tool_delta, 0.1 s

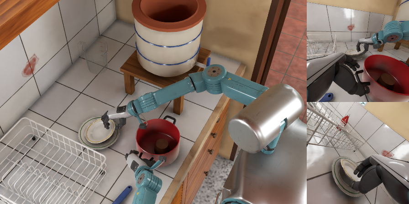R -183 1331 992, -28 96 3, -96 -28 8, 22, tips 16 27 124, 22 64 125, 5 65 124. L -42 1292 809, 34 72 61, 87 0 -49, 62, tips 15 -8 125, 21 -85 126, 4 -86 126. Camera 2270, 0 76 65, 100 1 0

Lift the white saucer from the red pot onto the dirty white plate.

R500501470500500500527t499482500i499511500m500510500 L501501472500500500522t500511500i500489500m500490500
